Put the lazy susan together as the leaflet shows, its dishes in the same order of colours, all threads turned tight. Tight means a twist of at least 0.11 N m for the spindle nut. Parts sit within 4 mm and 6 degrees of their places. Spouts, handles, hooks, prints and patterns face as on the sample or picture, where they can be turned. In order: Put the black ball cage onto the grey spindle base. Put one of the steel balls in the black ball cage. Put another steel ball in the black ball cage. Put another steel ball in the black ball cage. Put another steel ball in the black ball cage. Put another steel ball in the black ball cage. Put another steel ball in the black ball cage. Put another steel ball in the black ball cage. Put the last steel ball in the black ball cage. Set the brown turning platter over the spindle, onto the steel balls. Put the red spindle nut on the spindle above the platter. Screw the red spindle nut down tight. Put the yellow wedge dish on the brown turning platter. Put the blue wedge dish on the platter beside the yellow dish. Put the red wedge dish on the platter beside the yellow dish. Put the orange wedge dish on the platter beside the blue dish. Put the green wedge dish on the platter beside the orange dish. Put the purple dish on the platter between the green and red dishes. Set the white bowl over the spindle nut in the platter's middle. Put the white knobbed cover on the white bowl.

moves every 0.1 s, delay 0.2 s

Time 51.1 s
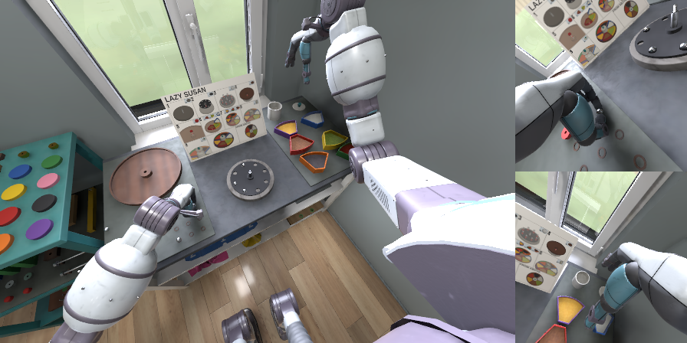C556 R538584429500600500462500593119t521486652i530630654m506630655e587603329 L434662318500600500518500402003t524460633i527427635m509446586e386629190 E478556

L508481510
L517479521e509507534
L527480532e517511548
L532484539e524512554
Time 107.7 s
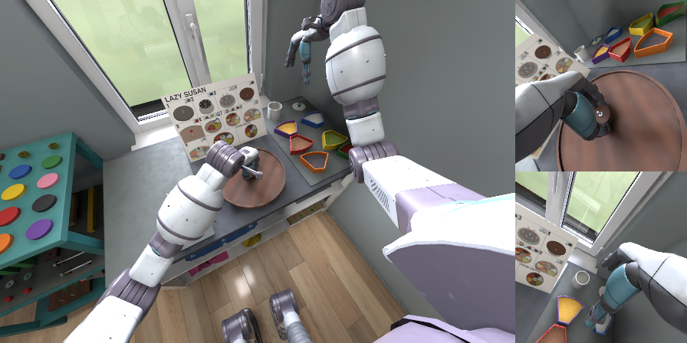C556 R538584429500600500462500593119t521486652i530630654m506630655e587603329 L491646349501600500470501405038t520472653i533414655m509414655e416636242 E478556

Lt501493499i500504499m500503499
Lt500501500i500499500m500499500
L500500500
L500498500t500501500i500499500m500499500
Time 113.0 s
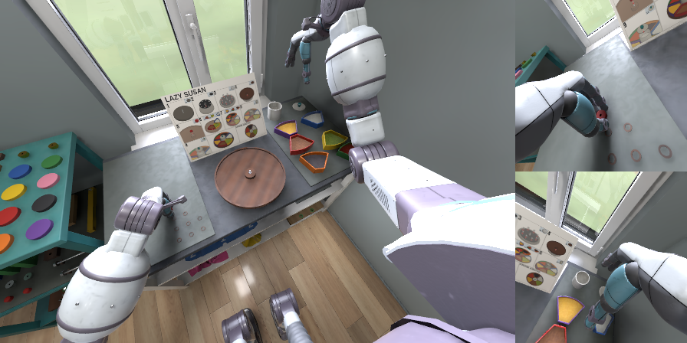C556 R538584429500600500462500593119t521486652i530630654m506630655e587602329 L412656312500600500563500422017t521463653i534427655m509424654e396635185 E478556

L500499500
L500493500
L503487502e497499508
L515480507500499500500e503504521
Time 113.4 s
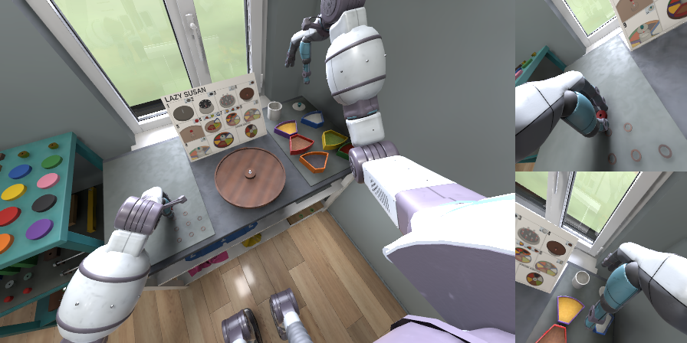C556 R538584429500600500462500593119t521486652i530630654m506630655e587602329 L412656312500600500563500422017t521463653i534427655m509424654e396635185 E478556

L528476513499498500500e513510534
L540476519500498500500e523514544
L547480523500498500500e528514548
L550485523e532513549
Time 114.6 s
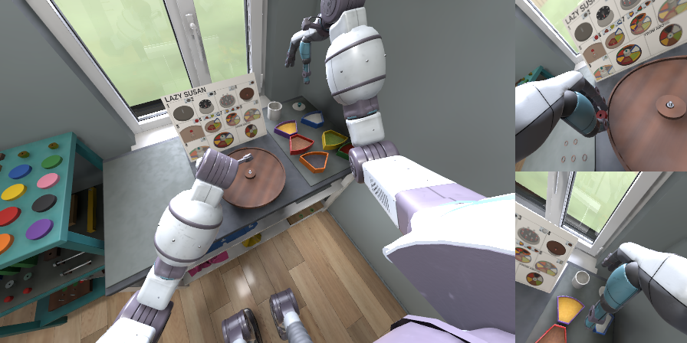C556 R538584429500600500462500593119t521486652i530630654m506630655e587602329 L461638335500600500567500426017t521463653i534427655m509424654e425643230 E478556

L550494523501499500500e538494531
L544497520501499499500e533494526
L536499516501498499500e526494521
L523501511e516495513
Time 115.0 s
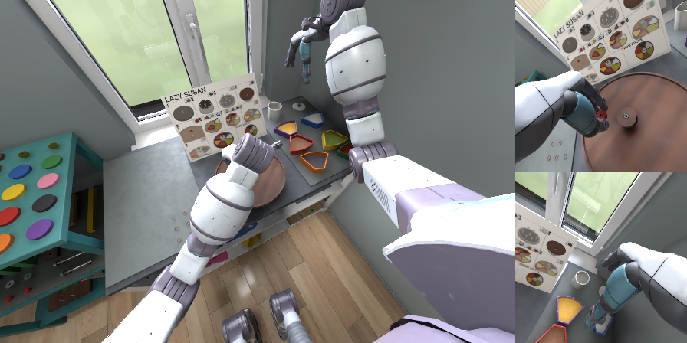C556 R538584429500600500462500593119t521486652i530630654m506630655e587602329 L482636345499600500568500427017t521463653i534427655m509424654e441641245 E478556

L513502507500499500500e508496507
L505503503e503498503
L502502501e500500501
Le499501499
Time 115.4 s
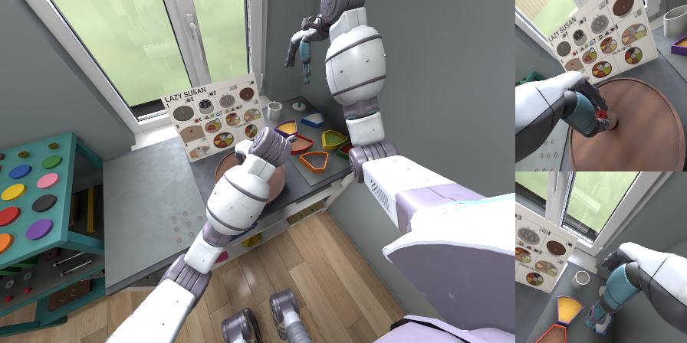C556 R538584429500600500462500593119t521486652i530630654m506630655e587603329 L491636350500600500570500428017t521463653i534427655m509424654e449639251 E478556

hold
hold
hold
hold
L500502500e494499501
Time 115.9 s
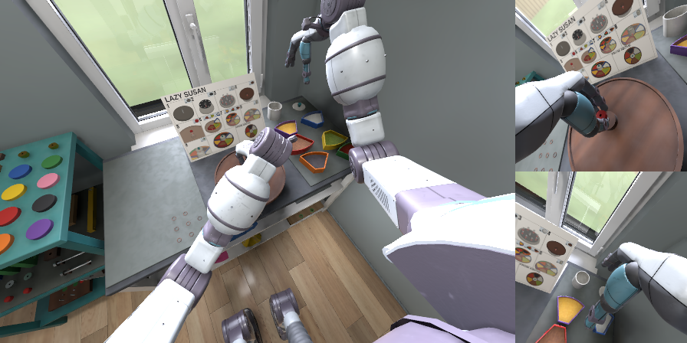C556 R538584429500600500462500593119t521486652i530630654m506630655e587602329 L492637350500600500570500428017t521463653i534427655m509424654e449639251 E478556

L499505501501500500500e490498502
L499506501e492499501
L499505500
L500504500
L500505500
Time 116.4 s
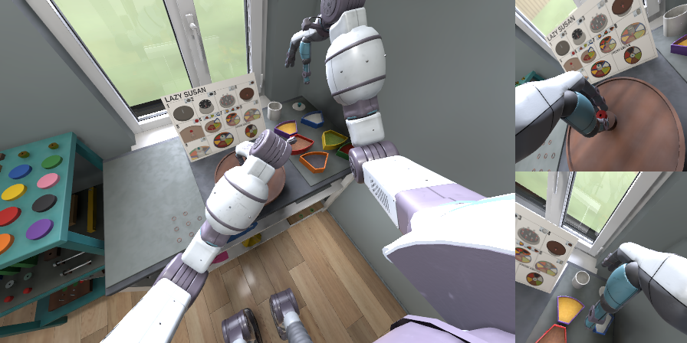C556 R538584429500600500462500593119t521486652i530630654m506630655e587603329 L491638350500600501570501428017t521463653i534427655m509424654e446639252 E478556

L500507500
L500508500
L500504500
Li499506498
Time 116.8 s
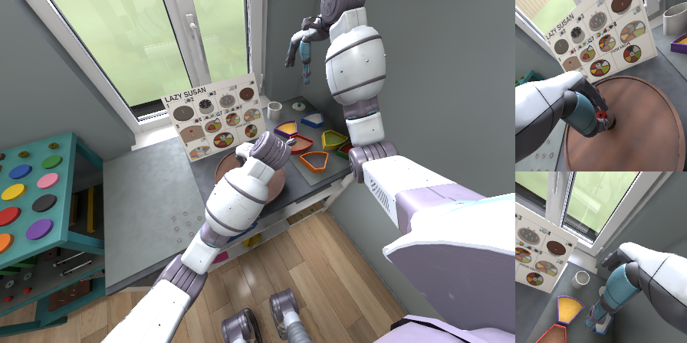C556 R538584429500600500462500593119t521486652i530630654m506630655e587603329 L491640350500600501570500428017t521463653i534427655m509424654e446639251 E478556

hold
hold
L500501500500512500500
L500501501500526500500
L500501501499542500500e448494492
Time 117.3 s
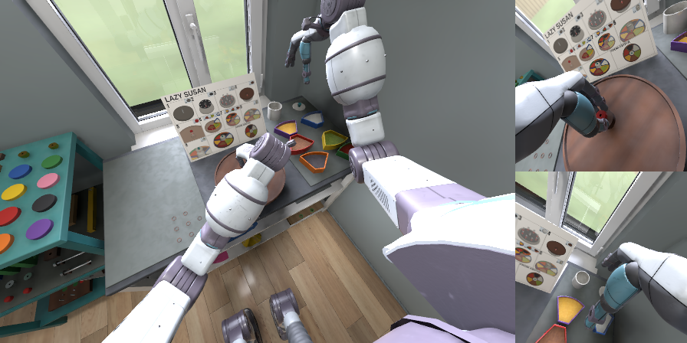C556 R538584429500600500462500593119t521486652i530630654m506630655e587603329 L491641350500600501570500428017t521463653i534428654m509425654e446640250 E478556

L500502500499553499500
L500502500500559499500e429482495
L500502499500560498500
L500502499499559498500
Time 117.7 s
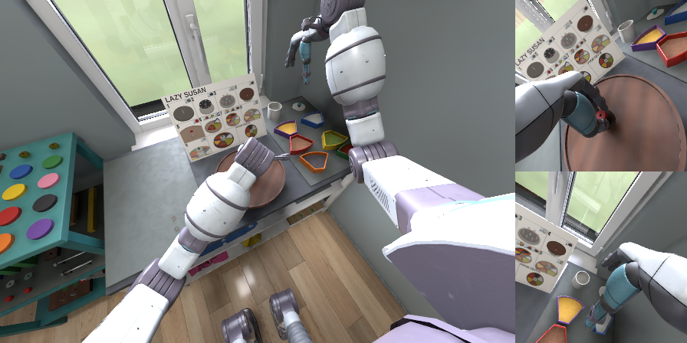C556 R538584429500600500462500593119t521486652i530630654m506630655e587603329 L492641350499600500523500403017t521464653i534428654m509425654e428637248 E478556

L499502499499558498500
L499502499499556497500
L499502499498555497500
L499502499498555498500e488470532
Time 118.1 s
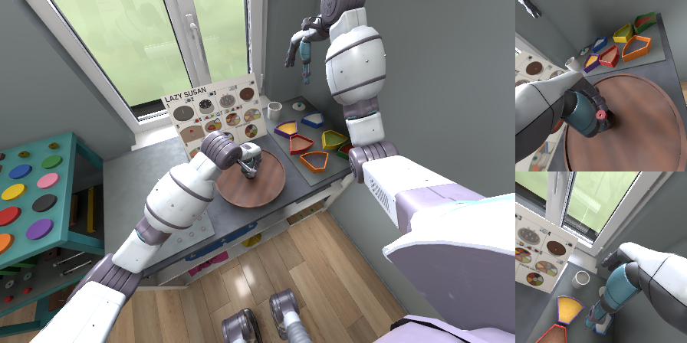C556 R538584429500600500462500593119t521486652i530630654m506630655e587603329 L492641349498600501442499418017t522463653i534428654m509425654e403626251 E478556

L499502499498555499500
L499502499498556499500
L499501499498558499500
L499501499499559499500
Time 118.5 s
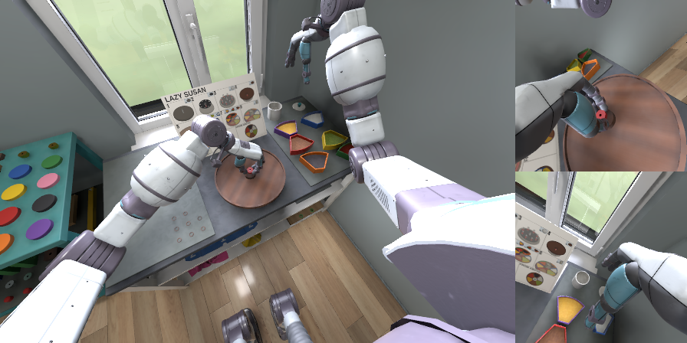C556 R538584429500600500462500593119t521486652i530630654m506630655e587603329 L492641349499600501401500483017t521463653i534428654m509425654e397613264 E478556

L499501499499560500500
L498501499499561501500
L498501499499561501500
L498500499499560502500e533468537
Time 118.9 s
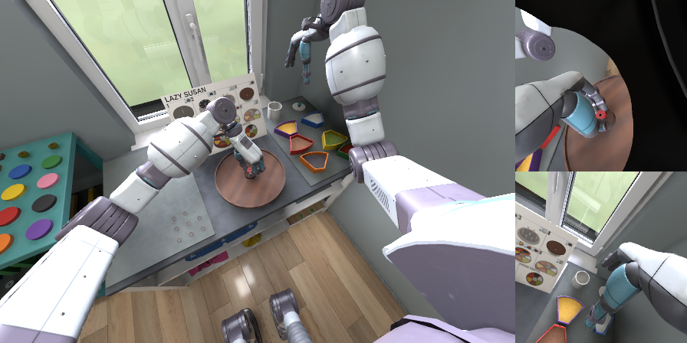C556 R538584429500600500462500593119t521486652i530630654m506630655e587602329 L492641348501600501422500562017t521463653i534428654m509424654e406601282 E478556

L499500500499558502500e523453538
L498500500499552502500e514444535
L497500501499542502500e510451527
L497500500499528501500t501492498i500503499m500503499e507467516
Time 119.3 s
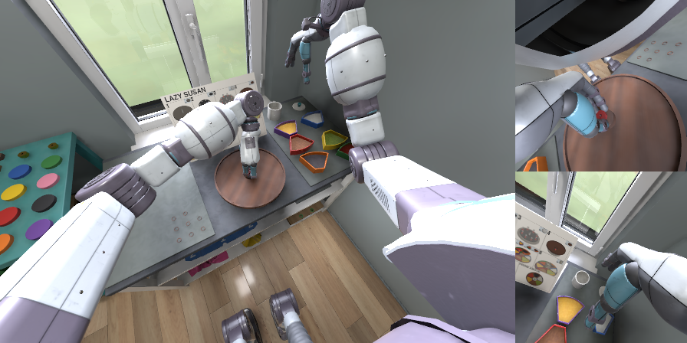C556 R538584429500600500462500593119t521486652i530630654m506630655e587602329 L491641348501600500495500600017t522464653i534428654m509425654e417587297 E478556

L498499500500515501500t501499500i500501500m500501500e503479509
Lt501500500i500499500m500499500
Lt501500500
L498500501500500500500t501500500i500498500m500498500
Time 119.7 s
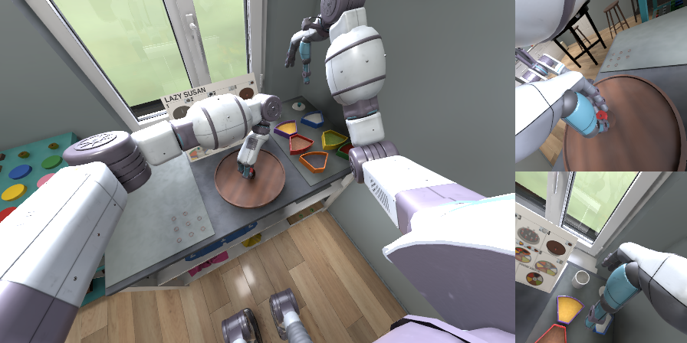C556 R538584429500600500462500593119t521486652i530630654m506630655e586603329 L491641349500600500539500592018t521465653i534428654m509425654e420572305 E478556

Lt501500500i500498500
Lt501502500i500496500m500496500
Lt501503499m500496499
hold
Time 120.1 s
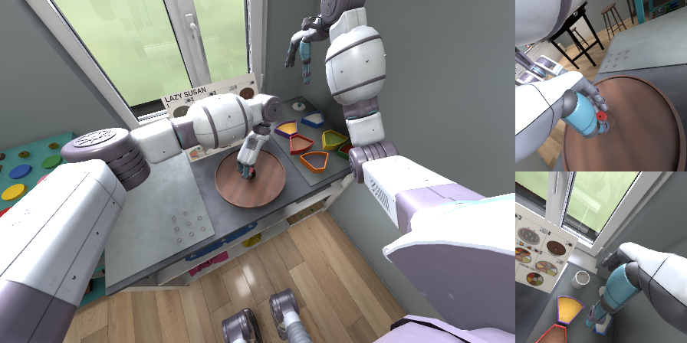C556 R538584429500600500462500593119t521486652i530630654m506630655e587603329 L491641349500600500540500592022t521467653i534427654m509423654e420571306 E478556

Lt500501500i500497500m500497500
L501499500500496500500t500499500i500495500e499494502
L502499501500489500500t499497501e498488504
L502498502500475500500i500496500e491480504
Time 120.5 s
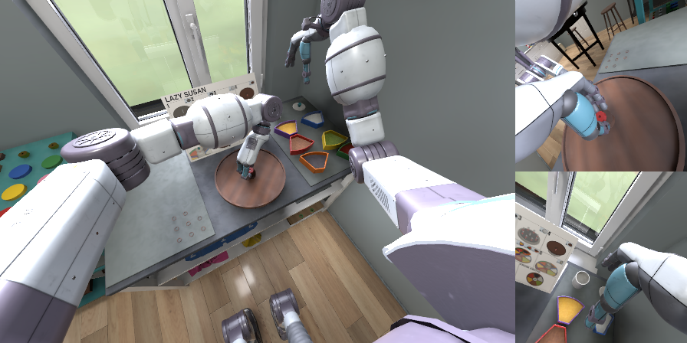C556 R538584429500600500462500593119t521486652i530630654m506630655e587603329 L491641349500600500540500592028t522470652i534423654m509419654e420571306 E478556

L501500501500458500500e479490496
L500499500500447500500t500499500
L499501499500444499500e459516477
L499501499500444499500e455522470
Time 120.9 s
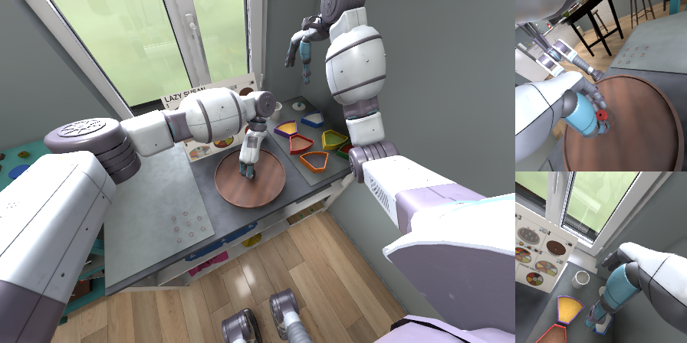C556 R538584429500600500462500593119t521486652i530630654m506630655e586602329 L491641349499600500506500600029t521467653i534418654m509418654e416565306 E478556

L500500500501442499500
L500501499501442498500
L499499500501444498500e451511462
L499500500501447498500
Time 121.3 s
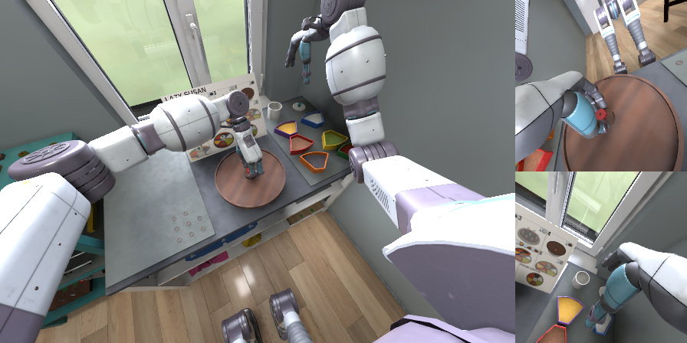C556 R538584429500600500462500593119t521486652i530630654m506630655e587603329 L492641349498600499432499573028t521466653i534418654m509418654e400573295 E478556

L500499500501452498500
L500500500501457498500e470500474
L501500499501459498500e478510474
L502500499501460499500e489537467
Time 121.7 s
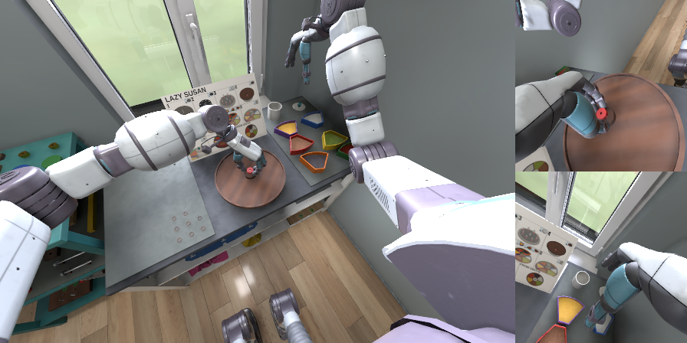C556 R538584429500600500462500593119t521486652i530630654m506630655e587603329 L491641349499600499400499506028t521466653i534418654m509418654e383576282 E478556

L501500499501459499500e499551465
L499500499502458500500
L500499500502457500500
L501499500502457500500
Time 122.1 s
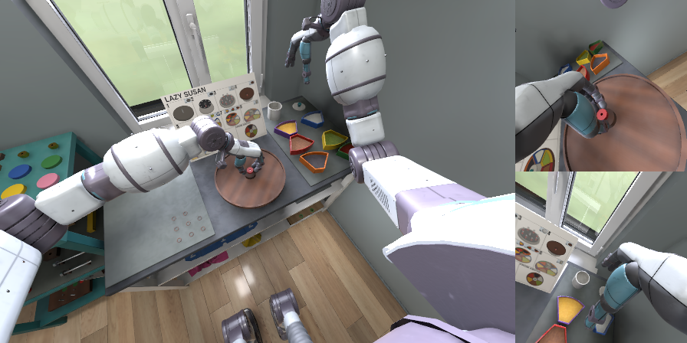C556 R538584429500600500462500593119t521486652i530630654m506630655e587602329 L492641349500600498413499450028t521466653i534418654m509418654e378587270 E478556

L502500500501453501500
L502500500501448502500
L501500500501445502500
L501499500502446502500e552534508
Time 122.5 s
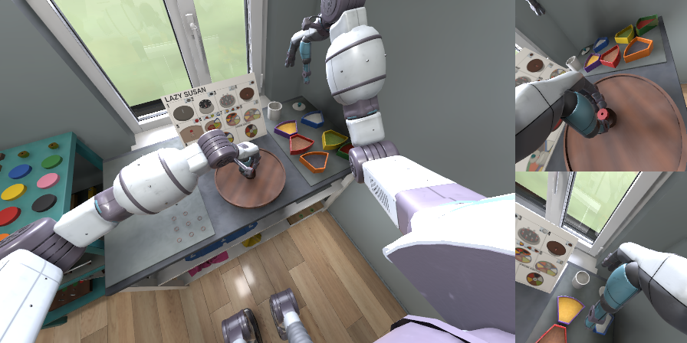C556 R538584429500600500462500593119t521486652i530630654m506630655e587602329 L491641349501600499460499408028t521466653i534418654m509418654e383600264 E478556

L501499500502450502500t500499500i500501500m500501500e549521516
L501499500501462502500i500504500m500504500
L500500500500476502500e526507511
Li500504500m500504500
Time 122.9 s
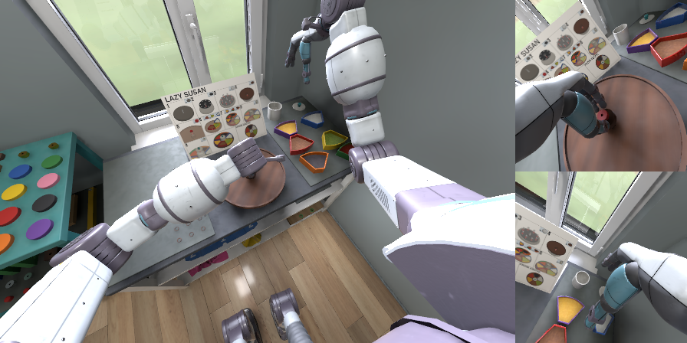C556 R538584429500600500462500593119t521486652i530630654m506630655e587603329 L491641349502600500533499406029t521467653i534418654m509418654e402614267 E478556

L500500500501500502500i500504500m500504500
L500500500500509501500m500504501
L500500500500518500500i500504500m500504500
L499500501500535500500i500499500m500505500e460480492
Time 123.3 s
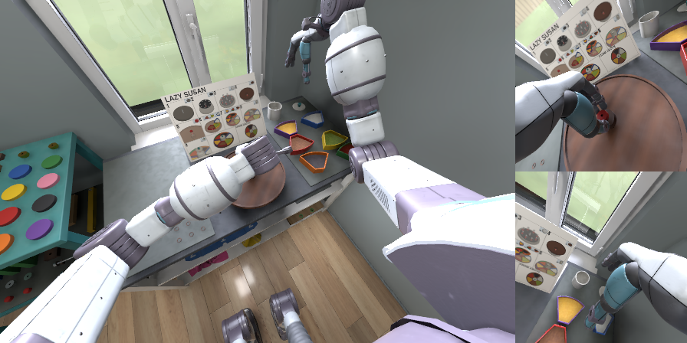C556 R538584429500600500462500593119t521486652i530630654m506630655e587602329 L491641349501600500551500414024t521467653i534422654m509423654e408616269 E478556

L499500500500550500500m500506500
L499500500499557499500t500495499i500501500m500501499e444463489
L499500499499557498500t500489497i499505499m500502498
L500499499499552497500t501484496i499507498m500504497
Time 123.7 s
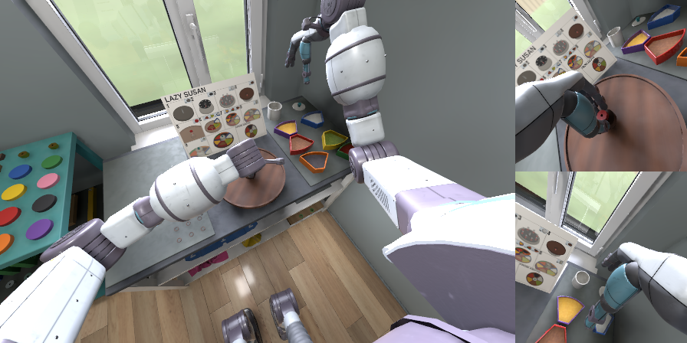C556 R538584429500600500462500593119t521486652i530630654m506630655e587603329 L491641350499600500508500400021t522467654i534423654m509428655e394608267 E478556

L500499500499547497500i499508498e473463505
L500499500499543498500m499506498
L499499500499541498500m499506497
L499499500499539498500e496469519
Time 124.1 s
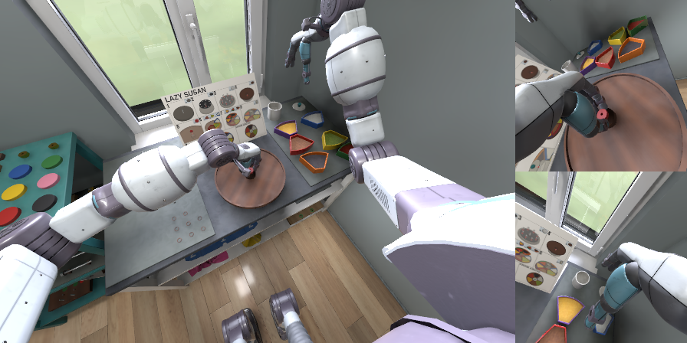C556 R538584429500600500462500593119t521486652i530630654m506630655e587603329 L492641349499600500438499422018t521463653i534424654m509427654e379593267 E478556

L499499500499539499500i498508497
L500499500499540499500
L500499499499540499500
L499499499499543500500
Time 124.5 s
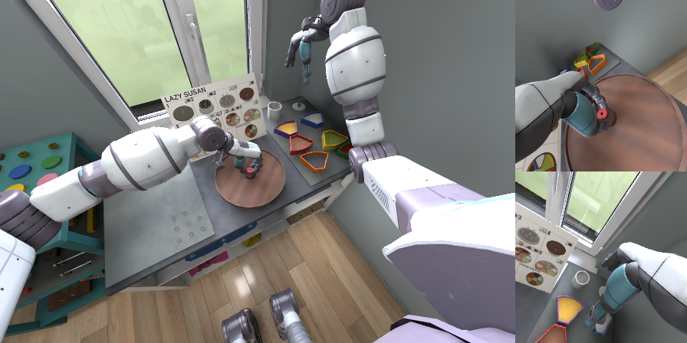C556 R538584429500600500462500593119t521486652i530630654m506630655e587603329 L491641349500600501405500468017t522462653i535423655m509427654e377581274 E478556

L499499499499548501500e534493532
L500499499499553501500t501490497i498510497
L499499499499556501500e546487539
L499499499499558501500e548478540
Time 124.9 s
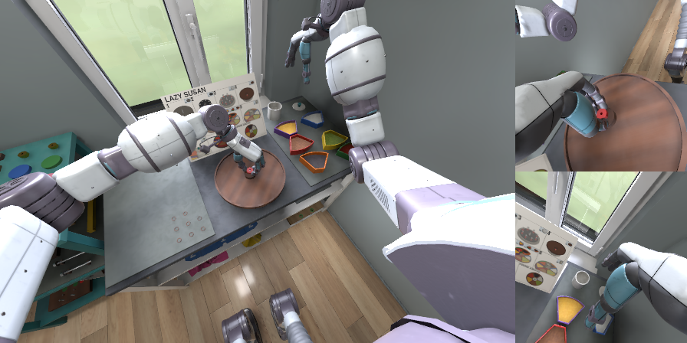C556 R538584429500600500462500593119t521486652i530630654m506630655e587602329 L492641349501600501405500530017t521462652i534423655m508426654e387579284 E478556

L498499499499558502500e548473538
L498498500499558502500
L498498500500558502500e543470529
L498498501500558502500e537461526
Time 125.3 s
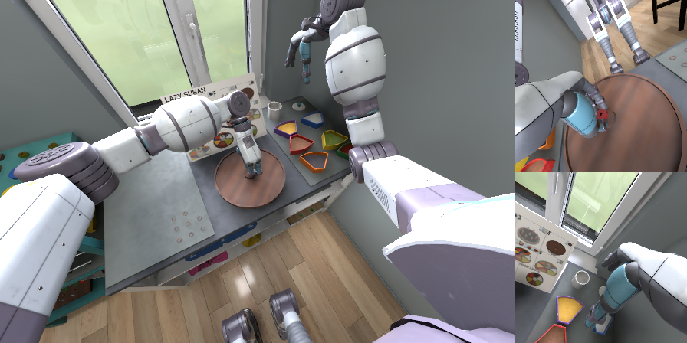C556 R538584429500600500462500593119t521486652i530630654m506630655e587602329 L492642349502600500457500590017t519462652i534424654m508426654e405572299 E478556

L498497501501558502500e532457523
L497497502501552502500
L497498502500537502500t504488498i499507498
L497498502500522501500t503493499i499504499m500504499
